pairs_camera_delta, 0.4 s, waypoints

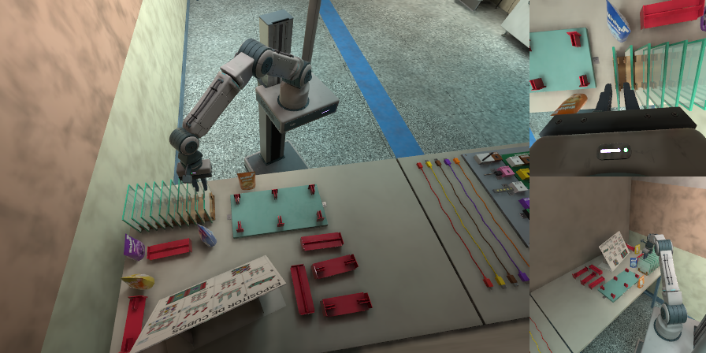R -240 41 898, 3 67 75, -99 13 -7, 20. Base. Camera 1825, -1 -53 -85

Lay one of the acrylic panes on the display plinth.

position x=+3 y=+28 z=+43 rotation rx=+0.0 ry=-0.1 rz=+0.1 | base forward=+0 left=+0 turn_left=+0.0
